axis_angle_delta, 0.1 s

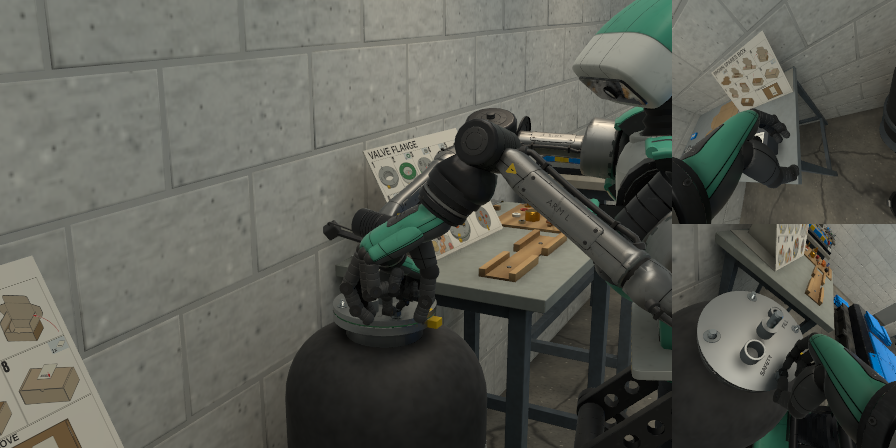R 471 -83 31, 3 -1 -100, -24 -97 0, 5, tips 17 33 106, 18 60 108, 6 44 63, -10 42 57, -22 42 52. L 339 400 231, 0 -1 -100, -99 -17 0, 44, tips 15 -17 125, 24 -76 125, 6 -77 125, -10 -40 66, -22 -39 60. Base. Camera 100 1230 567, 34 -91 -26, -94 -34 -3

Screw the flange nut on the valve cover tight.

right position: 0.1 -0.1 -0.1; rotation: 0.00 0.00 -1.00 27.4; gripper: 0.0; thumb: 0.1 0.5 -0.3; index: 0.1 -0.6 -0.4; middle: 0.0 0.0 0.0; ring: 0.0 0.1 0.0; little: 0.0 0.0 0.0
left position: 0.1 0.0 0.0; rotation: -0.35 0.92 -0.18 0.1; gripper: 4.4; thumb: 0.0 0.0 0.0; ring: 0.0 0.0 0.0; little: 0.0 0.0 -0.1
base: 0.0 0.0 0.0
